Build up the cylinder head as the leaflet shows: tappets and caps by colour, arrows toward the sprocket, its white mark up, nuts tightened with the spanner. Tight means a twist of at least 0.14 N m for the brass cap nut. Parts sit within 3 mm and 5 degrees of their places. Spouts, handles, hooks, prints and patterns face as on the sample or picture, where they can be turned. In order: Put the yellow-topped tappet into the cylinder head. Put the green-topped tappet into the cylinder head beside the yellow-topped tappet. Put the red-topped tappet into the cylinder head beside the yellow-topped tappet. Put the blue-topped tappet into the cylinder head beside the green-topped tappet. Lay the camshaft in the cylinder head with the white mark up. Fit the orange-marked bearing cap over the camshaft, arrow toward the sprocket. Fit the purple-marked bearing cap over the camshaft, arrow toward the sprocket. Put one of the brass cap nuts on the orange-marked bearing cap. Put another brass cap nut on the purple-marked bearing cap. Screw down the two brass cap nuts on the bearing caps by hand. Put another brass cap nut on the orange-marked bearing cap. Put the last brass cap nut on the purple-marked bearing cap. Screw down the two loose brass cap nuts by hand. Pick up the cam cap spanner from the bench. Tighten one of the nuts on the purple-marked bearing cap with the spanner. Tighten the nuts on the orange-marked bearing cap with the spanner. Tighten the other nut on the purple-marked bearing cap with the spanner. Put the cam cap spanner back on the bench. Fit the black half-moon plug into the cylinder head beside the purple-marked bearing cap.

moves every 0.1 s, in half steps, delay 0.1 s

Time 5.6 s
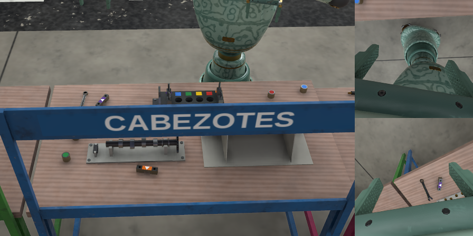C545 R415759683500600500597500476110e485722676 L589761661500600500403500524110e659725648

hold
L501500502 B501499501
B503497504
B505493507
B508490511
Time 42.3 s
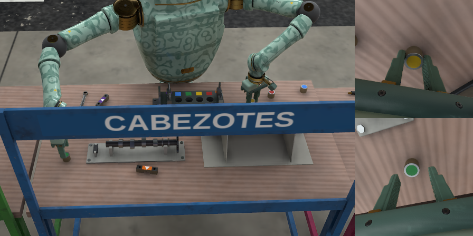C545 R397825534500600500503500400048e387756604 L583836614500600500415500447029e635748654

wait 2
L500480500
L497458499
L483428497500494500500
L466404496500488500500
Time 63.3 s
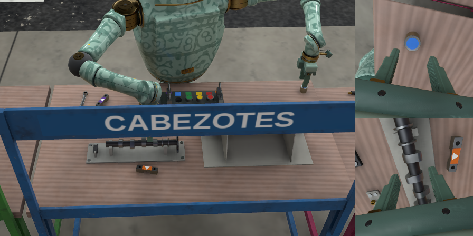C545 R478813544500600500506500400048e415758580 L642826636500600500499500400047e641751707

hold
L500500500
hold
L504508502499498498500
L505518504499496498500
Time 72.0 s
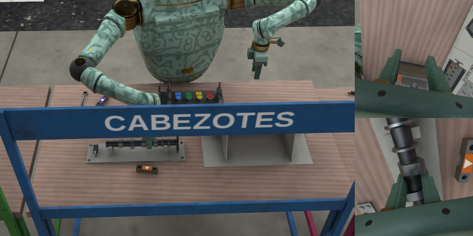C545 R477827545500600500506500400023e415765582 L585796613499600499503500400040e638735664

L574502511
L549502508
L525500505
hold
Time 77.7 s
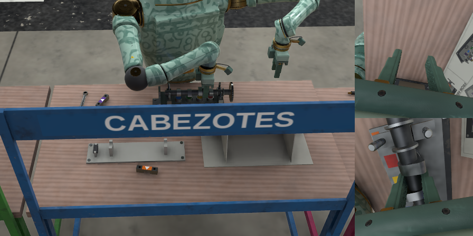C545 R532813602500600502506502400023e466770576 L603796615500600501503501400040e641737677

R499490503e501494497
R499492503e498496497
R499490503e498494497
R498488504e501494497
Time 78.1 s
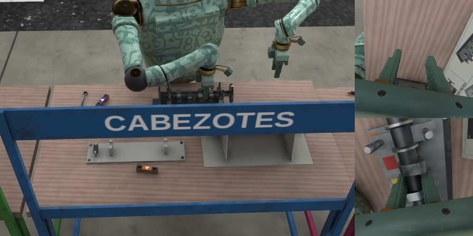C545 R532815602500600502506502400023e465771576 L603796615500600500503500400040e641737677

R499488503499500503500e501490497
Re501490497
Re501490497
Re501492497
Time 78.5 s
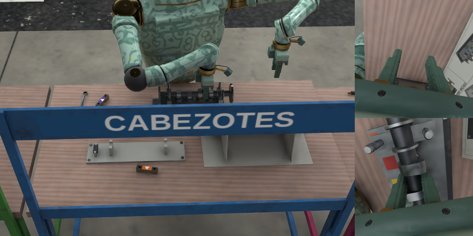C545 R532815602500600502506502400023e465771576 L603796615500600500503500400040e641737677

Re501492497
R499482503
hold
hold
R499484503500500500500
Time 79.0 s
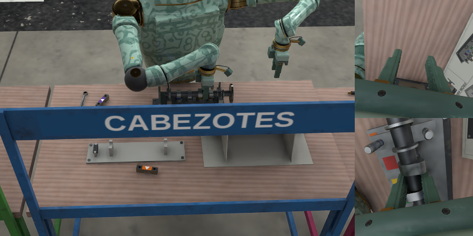C545 R532815602500600502506502400023e465771576 L603796615500600501503501400040e641737677

R499482503
R499482503499500503500
hold
hold
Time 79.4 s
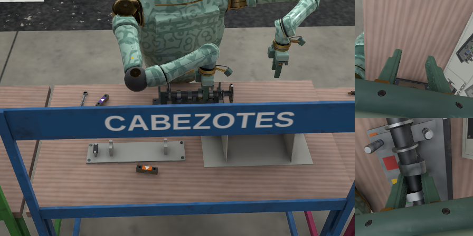C545 R532815602500600502506502400023e465771576 L603796615500600501503501400040e641737677

R499498503500500500529
hold
hold
hold
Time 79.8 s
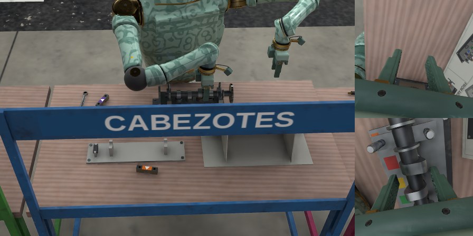C545 R532814603501600502506501400052e465771576 L603796616500600500503500400040e641737678

hold
hold
hold
hold
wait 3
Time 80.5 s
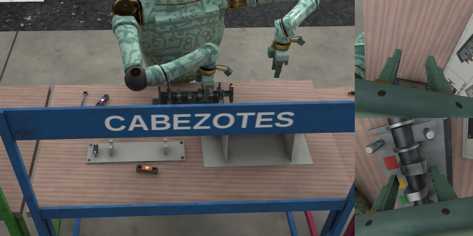C545 R532815602500600502506502400052e465771576 L603796615500600500503500400040e641737677

R500500500
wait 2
R498498501
hold
R498494501
R500482500e501478494
R499458498e503458491
R498424497500502500500
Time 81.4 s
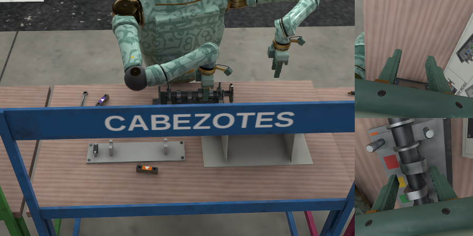C545 R532814602500600502506502400052e465769576 L603796615500600500503500400040e641737677

R487408484500510500500
R462422446500534500500
R436454408500558500540
R421490389499570503540
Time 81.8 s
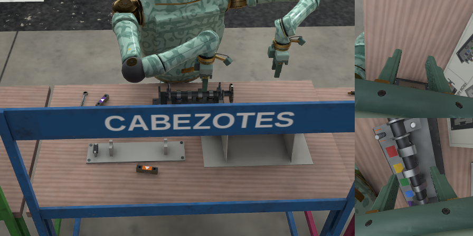C545 R529797597500600501495501400052e462758573 L603796616500600500503500400040e641737677

R418516384499572503533e403516502
R419532386498572501500e410528509
R419540386498572501500e421528514
R419546386498572504500e435526517
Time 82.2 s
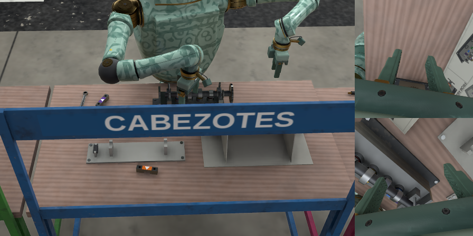C545 R512799573501600502446502416094e441760573 L603796615500600500503500400040e641737678

R419552386498572504500
R420556387499570503500
R421558389498568501500e470518513
R422560391497568502500e482516509
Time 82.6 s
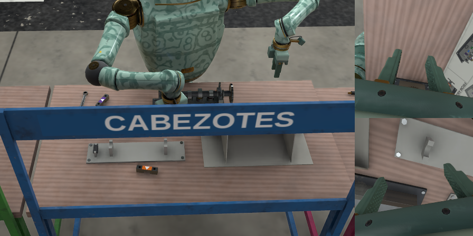C545 R496809549501600502411501454094e430765576 L603796615500600500503500400040e641737678

R427560397497564502500
R437556412497556502500
R449552431497546502500
R466540453498530501500
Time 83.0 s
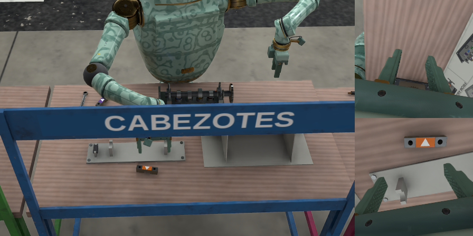C545 R481820528501600501400501498094e428769577 L603796615500600500503500400040e641737678

R478528471498518501500
R491516487
hold
hold
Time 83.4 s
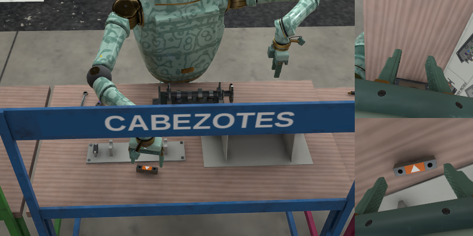C545 R476827521501600501401500514094e431771577 L603796615500600500503500400040e641737677

hold
R497508502
R497520502
R497530502
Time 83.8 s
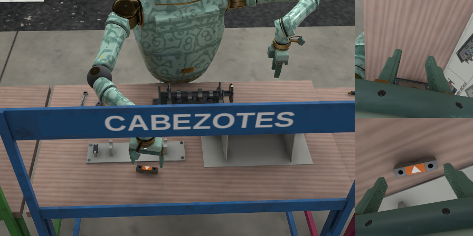C545 R475827521500600500401500514094e431772578 L603796615500600500503500400040e641737677

R497534502
R498530501
R498524501
hold
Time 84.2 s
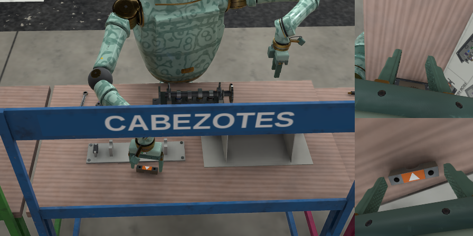C545 R475834521500600500401500514094e431775578 L603796615500600500503500400040e641737677

R501504502
R501500502
R501500502500500500478
R500498500
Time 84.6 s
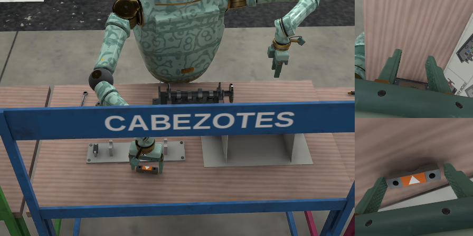C545 R475836521500600500401500514094e432776579 L603796615500600500503500400040e641737677

hold
hold
hold
R498498501500500500492
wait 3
R501482502
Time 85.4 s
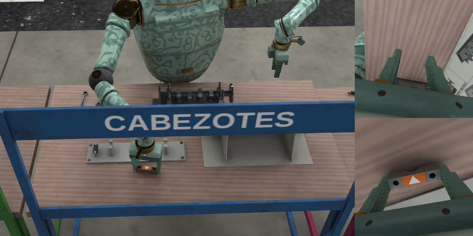C545 R475836521500600500401500514079e432776579 L603796615500600500503500400040e641737677

R502464503500498500500
R512440514500490500500
R527424530500482500500
R547416553500468500500
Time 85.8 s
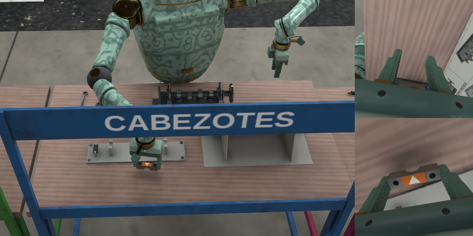C545 R476829522500600500401500511079e430772578 L603796615500600500503500400040e641737677

R562418572500458500500
R573426584503448501500
R579434589503444501500
R584442593502442499500
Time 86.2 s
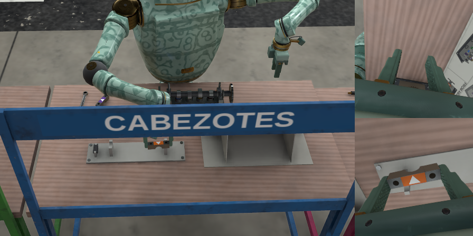C545 R488813535500600499401500483079e428765576 L603796615500600500503500400040e641737677

R584448598502442499500
R586454601503440501500
R588460600502440499500
R588464600502438499500
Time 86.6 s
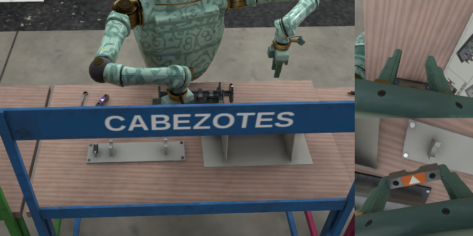C545 R505802555500600499417499444079e436758573 L603796615500600500503500400040e641737677

R589468602502438499500
R589476602502438499500
R589482602502438499500e596490503
R588488600502438499500e600494510
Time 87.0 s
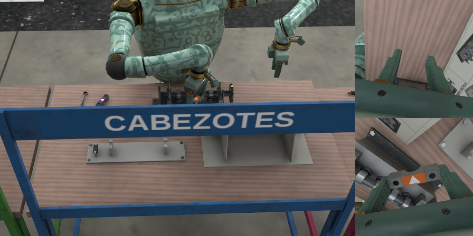C545 R521796574499600500445499416079e453753572 L603796615500600500503500400040e641737677

R584496598502442499500
R573508584502450499500
R559516567501458497500
R541518547501470497500
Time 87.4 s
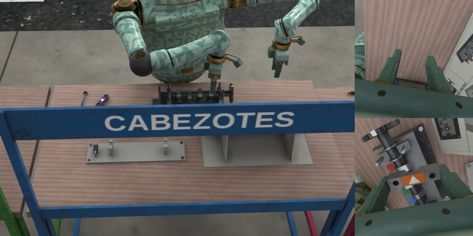C545 R541795596499600500489500401079e473752575 L603796615500600500503500400040e641737677

R525518531502482499500
R512510514
R503504505500498500500
hold
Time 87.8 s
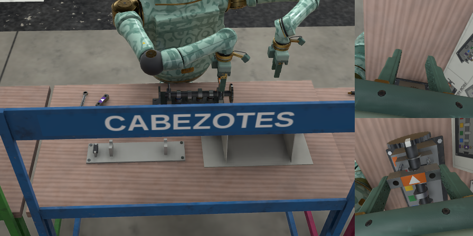C545 R547799603499600500505500400079e480753578 L603796615500600500503500400040e641737677

hold
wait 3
R500500500
R499504498499500498500
R499508498
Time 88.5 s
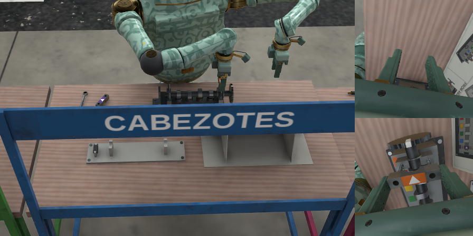C545 R547799603499600500505500400079e481753578 L603796615500600500503500400040e641737677

R499510498
R500510500
R498510501
R499508503
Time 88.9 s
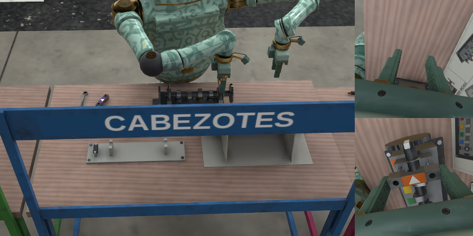C545 R547801603500600500505500400079e480755577 L603796615500600500503500400040e641737677

R500508500
R500510500
R498510501
R498510501
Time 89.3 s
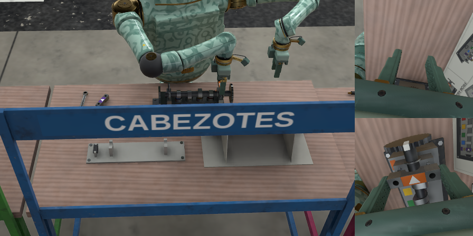C545 R547803603500600500505500400079e480756578 L603796615500600500503500400040e641737677

R498510501
R500510500
R500508500
R499508503
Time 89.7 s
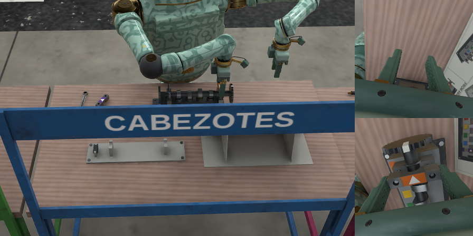C545 R547806603500600500505500400079e480757578 L603796615500600500503500400040e641737677

R499510503
R500510500
R500510500
R498510501
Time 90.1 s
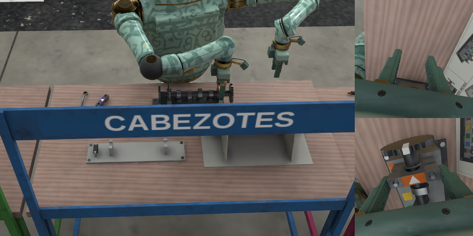C545 R547808603500600500505500400079e480759578 L603796615500600500503500400040e641737677

R498508501
R500506500500500500512e498512501
R500504500
hold
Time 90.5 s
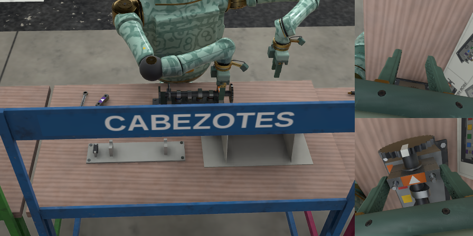C545 R547810603500600500505500400091e480761578 L603796615500600500503500400040e641737677

hold
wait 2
R498484501
R498464501
R500442500
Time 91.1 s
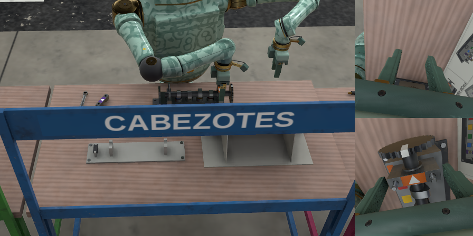C545 R547809603500600500505500400091e480760578 L603796615500600500503500400040e641737677

R500432500
R501438502
R499454503
R498476501
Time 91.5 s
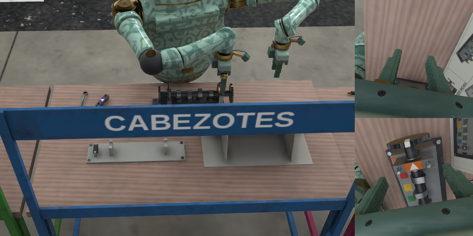C545 R547797603500600500505499400091e480752577 L603796615500600500503500400040e641737677

hold
hold
hold
hold
hold
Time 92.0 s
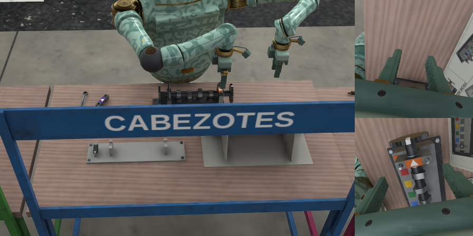C545 R547794603500600500505500400091e480750577 L603796615500600500503500400040e641737677

B495503501
B486509502
B476515504
B469520505
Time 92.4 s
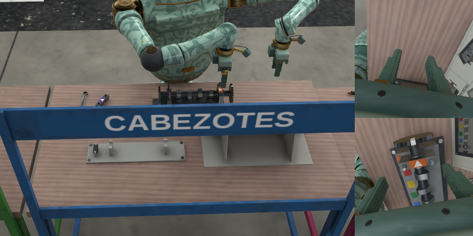C545 R548794606500600500505500400091e481750580 L604796619500600501503501400040e642737681

B464523506
B465523505
B467520505
B473517504
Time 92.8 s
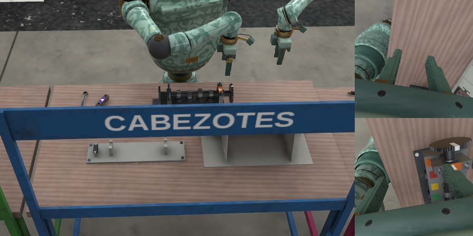C545 R554794625500600500507500400091e487750596 L609796639500600500505500400040e646737699

B481512503
hold
hold
hold
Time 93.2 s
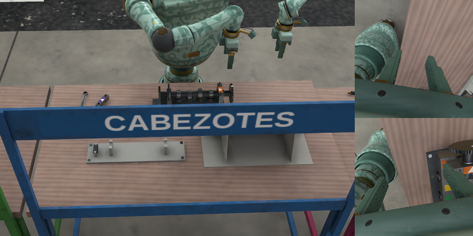C545 R556794634500600499508499400091e490750605 L612796648500600500506500400040e648737710

hold
hold
hold
hold
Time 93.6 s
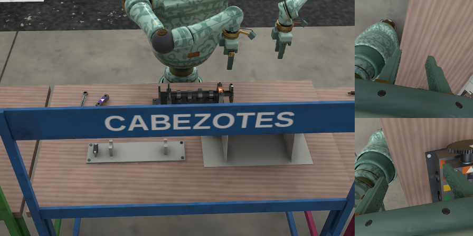C545 R556794632500600500508500400091e490750605 L611796647500600500506500400040e648737710

hold
hold
hold
R485500496500502500504
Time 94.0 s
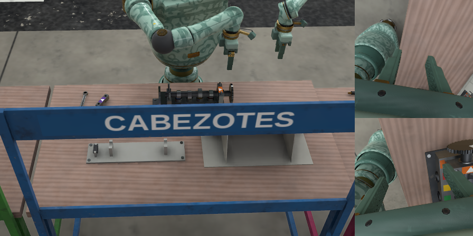C545 R556794632500600500508500400091e490750605 L611796647500600500506500400040e648737710

R466502489500504500500
R439504481500506500500
R416506472500510500500
R393504465500512500500
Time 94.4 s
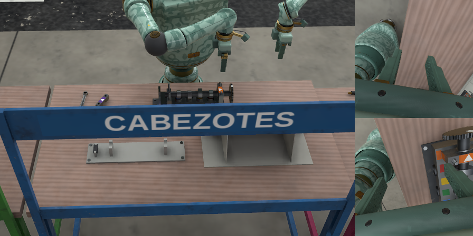C545 R547795629500600500504500400095e483750603 L611796646500600500506500400040e648737710

R377502464501514502500e377512481
R370502467501514502500e365512491
R368502468501514502500e359510505
R367504470499514503500
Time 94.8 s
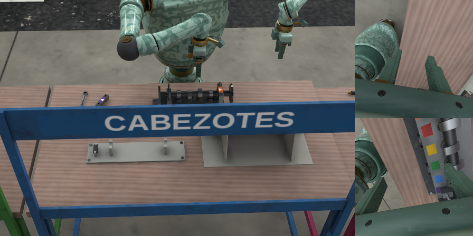C545 R525795623501600500496500400095e458753598 L611796646500600500506500400040e648737710

R367508473499516503500
R367514478500516500500
R367520480500514500500
R366526483501514502500
